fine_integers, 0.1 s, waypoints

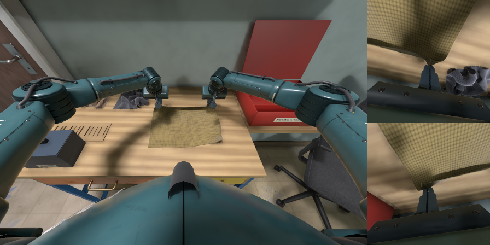R 654 -141 834, 42 0 -91, -1 100 0, 2. L 655 127 836, 43 1 -90, -1 100 0, 2. Base. Head 0 49. Camera 108 0 1287, 66 0 -75, 0 -100 0
65390,-14116,83407,-167,27088,32,184,65477,12734,83574,-164,27015,50,179,0,0,0,-12,8512

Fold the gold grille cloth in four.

62139,-14394,86805,-211,27085,27,0,62015,12539,87151,-18,26998,61,0,12,-24,0,112,8406
